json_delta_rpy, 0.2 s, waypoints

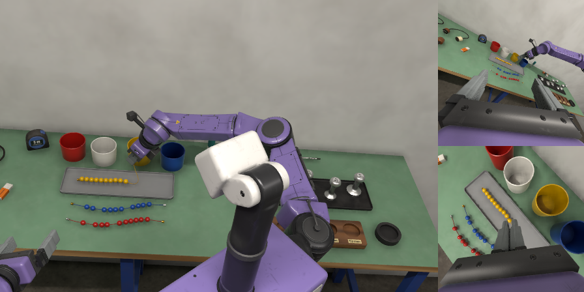R 696 -209 120, 44 15 -88, 34 -94 1, 7. L 457 211 290, 63 -72 -30, -62 -70 36, 94. Camera -237 410 1209, 51 -54 -67, -65 -75 12

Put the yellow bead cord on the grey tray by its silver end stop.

{"right": {"position": {"x": -23.8, "y": -27.7, "z": -37.8}, "rotation": {"roll": -1.2, "pitch": 3.1, "yaw": 1.0}, "grip": 0.00}, "left": {"position": {"x": -0.2, "y": -0.2, "z": 0.2}}}
